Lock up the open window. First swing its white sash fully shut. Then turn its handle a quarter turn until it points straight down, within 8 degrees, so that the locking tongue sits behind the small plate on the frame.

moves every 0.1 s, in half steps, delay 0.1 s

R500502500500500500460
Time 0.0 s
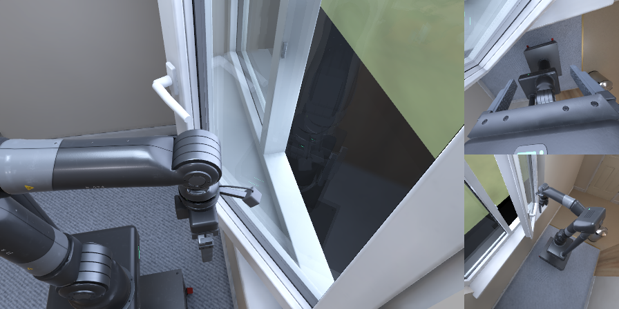C550 R489653324500600500519500402110e389607320

R499498501498496496460
R496494504496490489460
R492482509491480476460
R487470515486468464460
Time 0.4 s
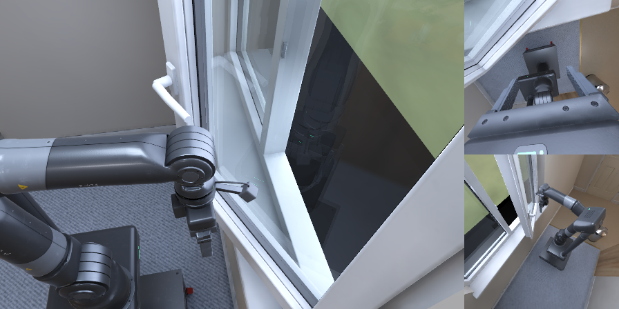C550 R488651325509600497526495404089e384608319

R481462518483460456466
R480460520481458452500
R481458521481458452500
R481456521483458453500
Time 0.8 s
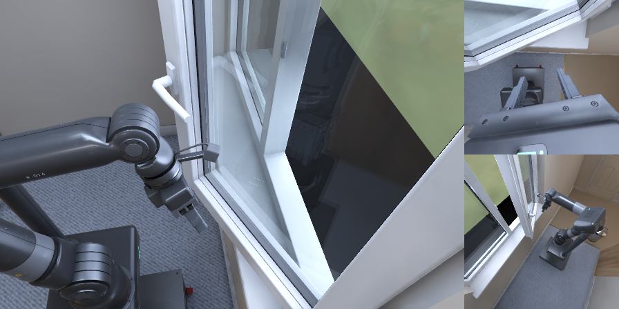C550 R484642329543590491547470417055e364616313

R481456521482458454500
R477456523481458452500
R477456525481456452500
R477454525483456453500
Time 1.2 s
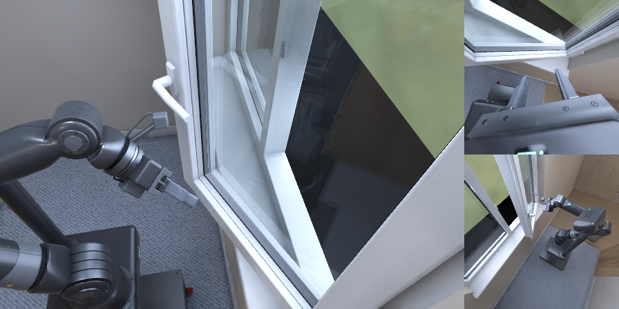C550 R480632334573569498555441440055e349628302

R476454527483458453500
R475454528483458453500
R476452530483458453500
R476452530483458453500
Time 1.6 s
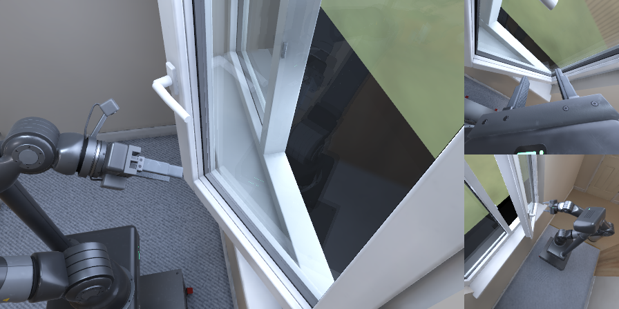C550 R475622340589542516545417466055e342640286

R474454533483458453500
R475454534483458453500
R477454535481456452500
R477454538480456453500
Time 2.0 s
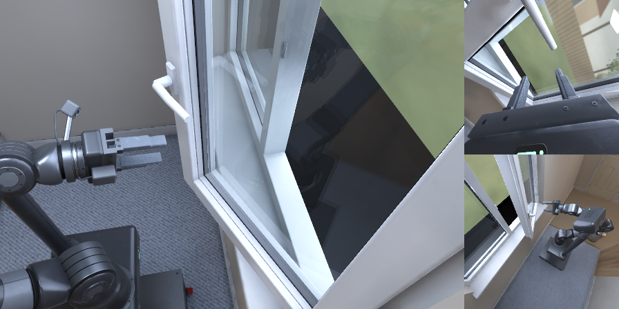C550 R470612348590514541520403489055e347649267

R481462531486464461500
R487476521491476474500
R494490510495488485500
R498498506
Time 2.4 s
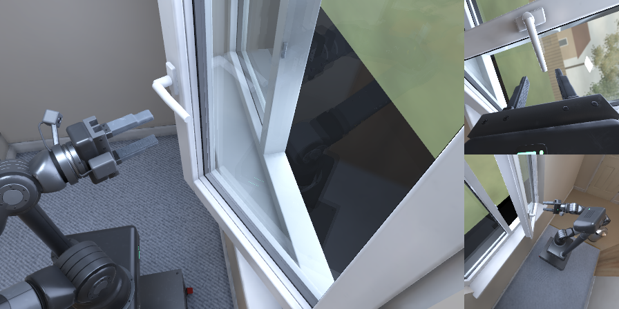C550 R467605353582500557500400500055e357652255

hold
hold
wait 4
R500504500
hold
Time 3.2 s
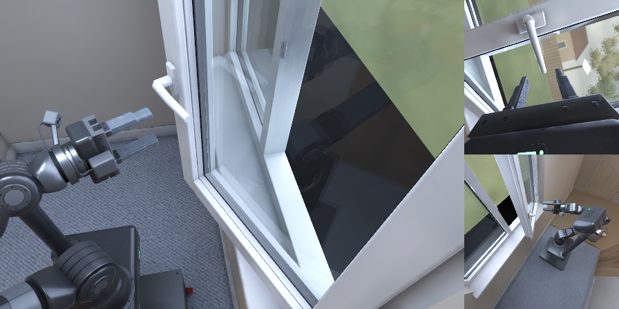C550 R467606353582500557500400500055e357652255

hold
R501502501
R513502509
R527502518
R544502531
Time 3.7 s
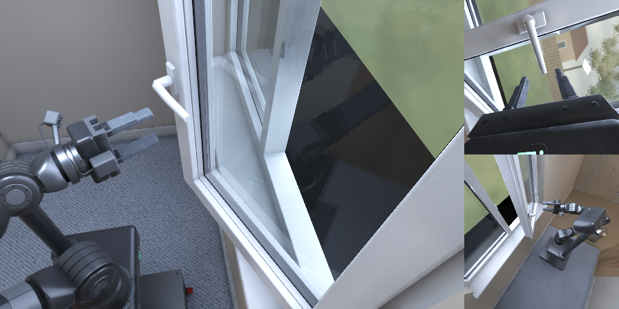C550 R469606354582500557500400500055e357650257

R553502539500500500460
R555504541500500500460
R547502534500500500460
R533502523
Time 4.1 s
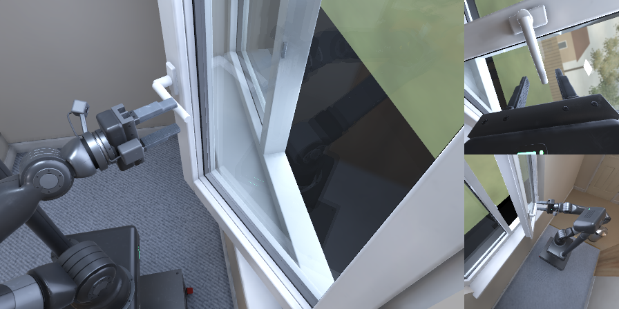C550 R480606362582500557500400500055e361638265

R519502514
R509502505501500499460
R503502503500500500460
hold
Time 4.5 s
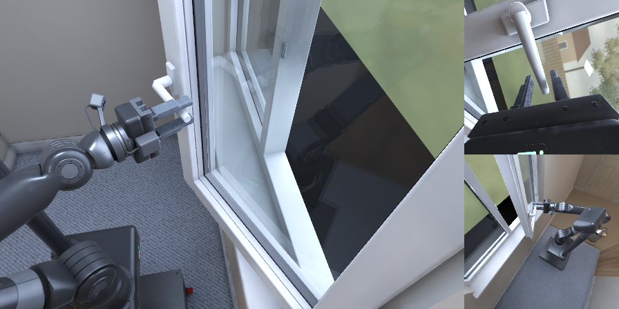C550 R483606364582500557500400500027e362636268

hold
hold
R500504500
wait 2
Re503500497
Re513502488
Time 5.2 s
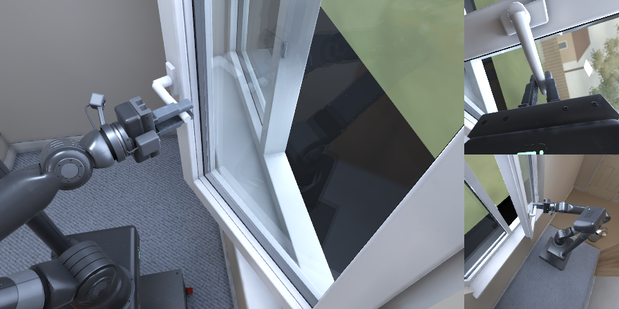C550 R483605364582500557500400501016e363636267

Re524502476
Re532504470
R500504500501500501500e538506466
R503504503e538502472
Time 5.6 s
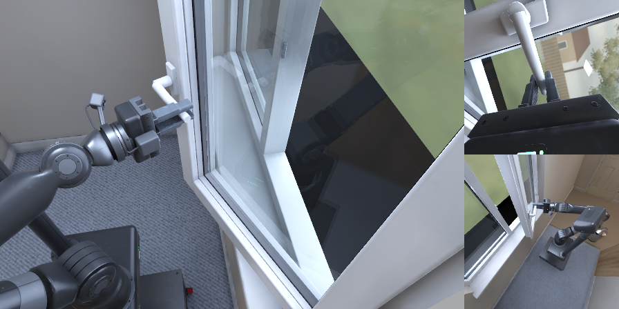C550 R483605364582500557499400501016e368636262

R513504509501504501500e517488505
R530504521501508501500e490466550
R555502538501518501500e471438611
R578502550501524501500e477422653
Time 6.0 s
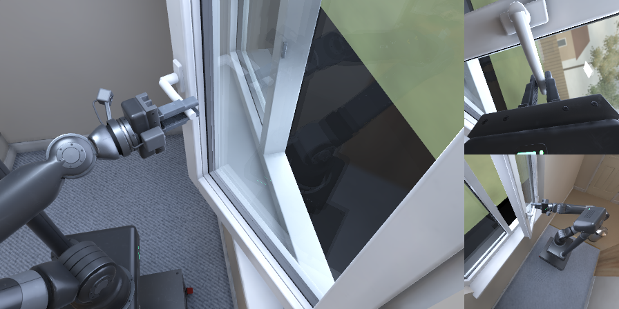C550 R489605368586500551499400500016e366630273

R594502556501528501500e496422670
R598502552501528501500e532432643
R596502542501526501500e562444602
R589502536501524501500
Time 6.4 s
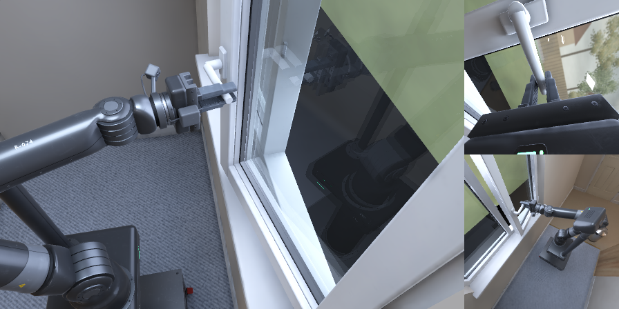C550 R510605379595500532499400501016e370615305

R575502526501520501500
R559502518501514501500
R542502510501510501500
R529502507501506501500
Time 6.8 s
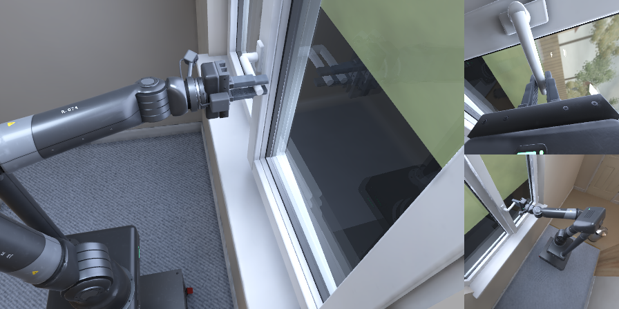C550 R523605383598500520499400501016e383609314

R521502503501504501500
R517502502501502501500
R516502500501502501500
R514502502501502501500
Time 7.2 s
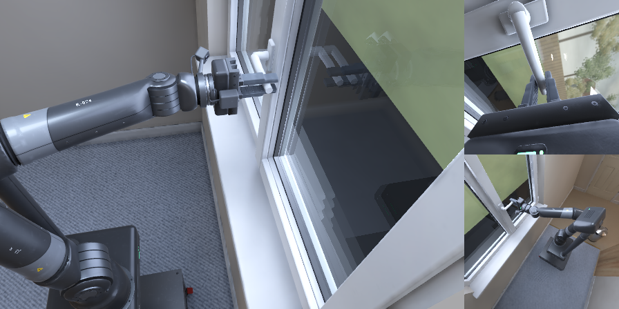C550 R527606384599500517500400501017e387608316

R511502499
hold
hold
R510512501510502501500
R509524502519502503500
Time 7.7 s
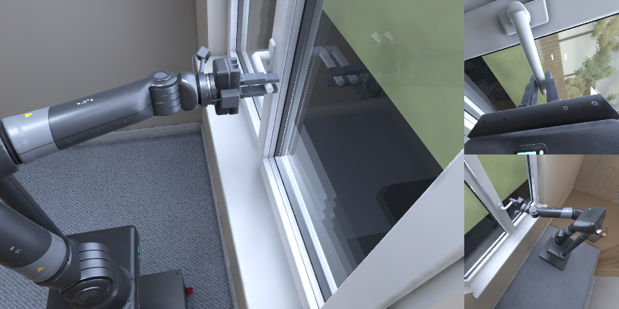C550 R527605384599499516499400500017e387608316

R507542504532502507500
R503558508540500512500
R502560513543500511500
R501558517543498511500
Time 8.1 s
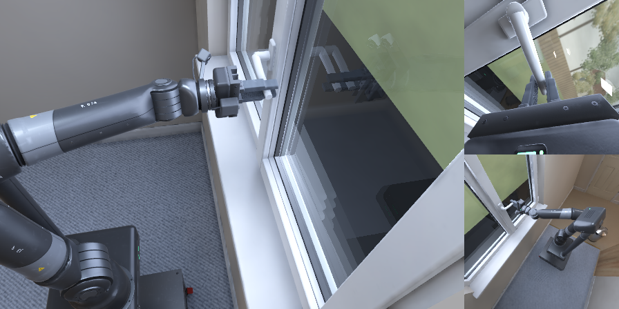C550 R527611385599498515502403476017e388607316

R500554521542498513500
R500550524542498513500
R500548527542498513500
R499546531542496513500
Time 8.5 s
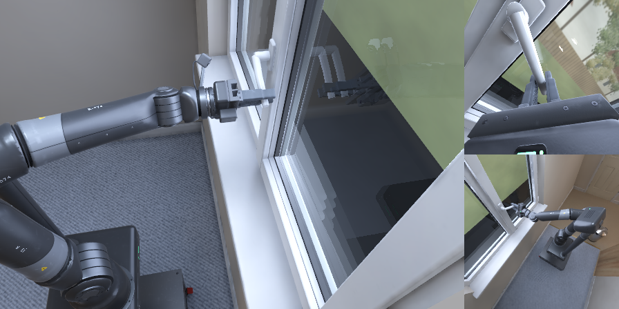C550 R526618388599499515506414449017e391607316

R499542534542496513500
R499540537543496511500
R497538540543496511500
R497534543542496510500
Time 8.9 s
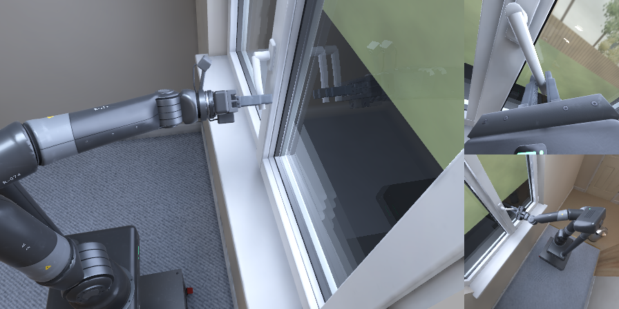C550 R526623392599499514510433426017e394606317

R497530546542496510500
R496528547543494511500
R496522550543494511500
R496518550543494509500
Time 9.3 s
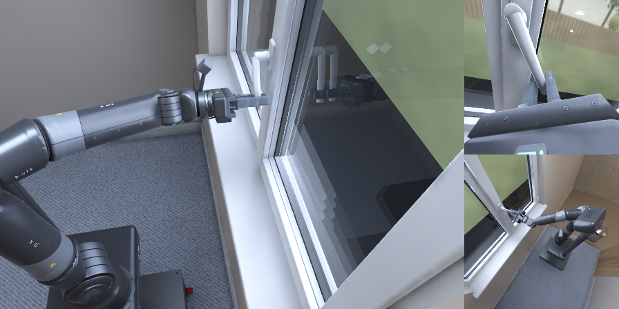C550 R525627397599501514513457411017e398605319

R496514553543494509500
R496510553543494509500
R495506554544494507500
R496502553542496507500
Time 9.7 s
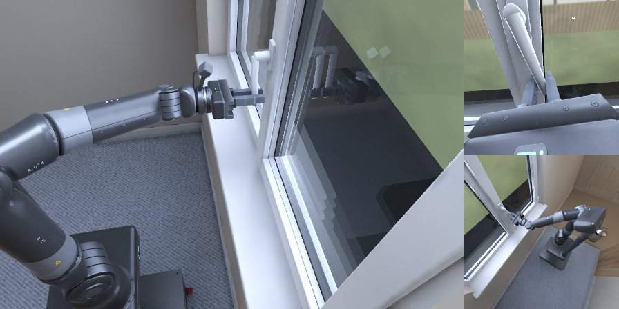C550 R523630404599501515515486402018e402605321

R497498546533496505500
R499496537524494503500
R500494530
hold
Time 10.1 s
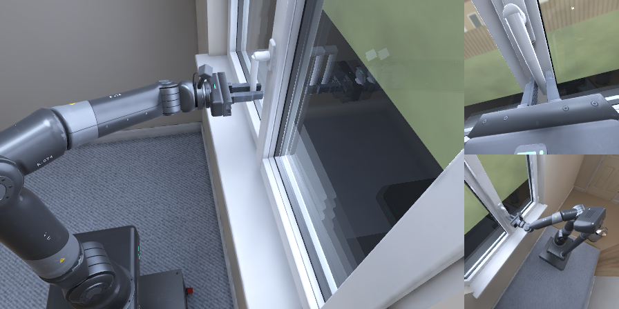C550 R523630408599502515515501401018e404605323

hold
R501494520504496498500
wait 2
R502494515503496497540
R503494508500496497540
R503494503500496497540
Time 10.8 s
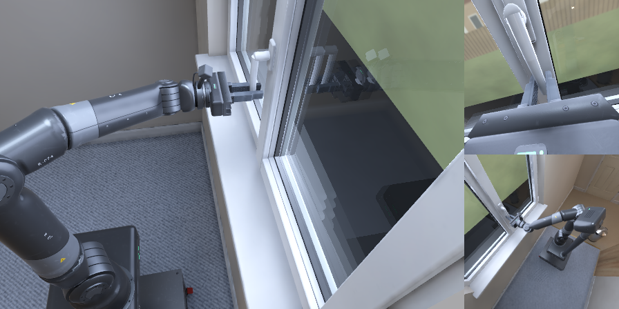C550 R523630408599502515515501401017e404605322

R501494499500496497540
R500496497501498496540
R494500498501498499540
R481502497501500499540
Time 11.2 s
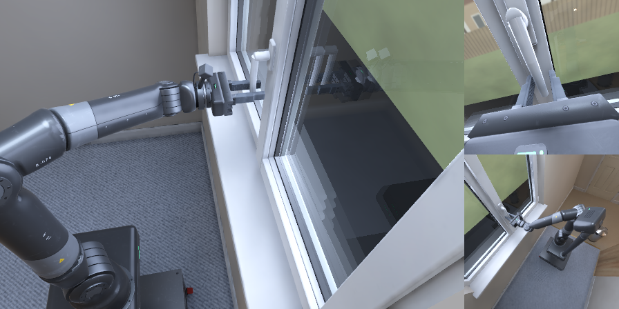C550 R523629408599500517517499401040e403605322

R467502492500500500540
R441504488500500500540
R418502484500500500540
R408502483500500500538
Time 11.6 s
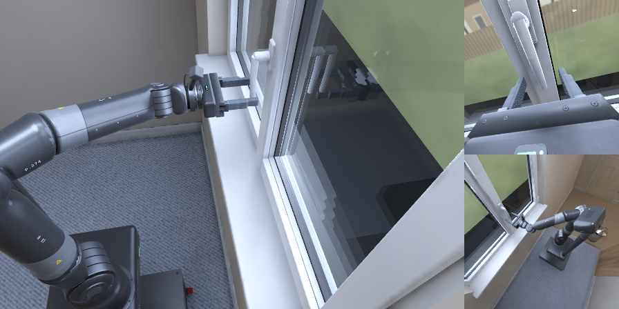C550 R513629406599500517517500401076e395606316

R413502484
R433502486
R455502490
R480504496
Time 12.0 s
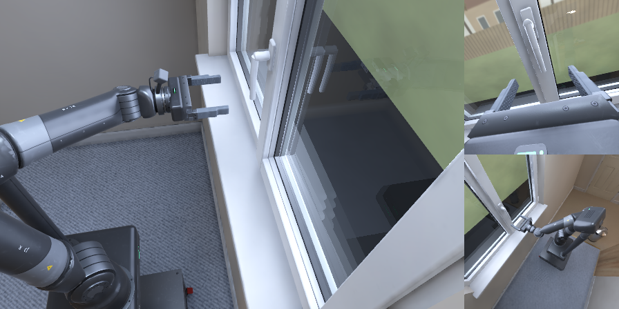C550 R497629403598500517517500402110e386609309

hold
R500502500
hold
hold
